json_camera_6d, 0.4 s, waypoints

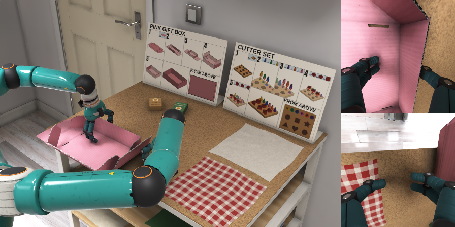R -46 189 1297, -23 71 66, -73 -58 37, 47, tips 0 -32 129, 12 31 131, -12 32 131. L -270 70 1530, 14 74 66, 62 -59 52, 74, tips 0 43 143, 12 -48 145, -12 -49 145. Base. Camera 897, 0 -85 -53
{"right": {"position": [-0.046, 0.189, 1.297], "rotation": [-0.643, 0.400, -0.653, -0.731, -0.575, 0.367], "gripper": 0.047, "thumb": [0.000, -0.032, 0.129], "index": [0.012, 0.031, 0.131], "middle": [-0.012, 0.032, 0.131]}, "left": {"position": [-0.270, 0.070, 1.530], "rotation": [-0.769, -0.339, 0.542, 0.623, -0.587, 0.517], "gripper": 0.074, "thumb": [0.000, 0.043, 0.143], "index": [0.012, -0.048, 0.145], "middle": [-0.012, -0.049, 0.145]}, "base": [0.000, 0.000, 0.000]}

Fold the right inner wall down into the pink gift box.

{"right": {"position": [-0.046, 0.189, 1.297], "rotation": [-0.643, 0.400, -0.653, -0.731, -0.575, 0.367], "gripper": 0.047, "thumb": [0.000, -0.032, 0.130], "index": [0.012, 0.031, 0.131], "middle": [-0.012, 0.032, 0.131]}, "left": {"position": [-0.276, 0.071, 1.524], "rotation": [-0.786, -0.332, 0.521, 0.602, -0.601, 0.525], "gripper": 0.069, "thumb": [0.000, 0.043, 0.143], "index": [0.012, -0.043, 0.144], "middle": [-0.012, -0.043, 0.143]}, "base": [0.000, 0.000, 0.000]}
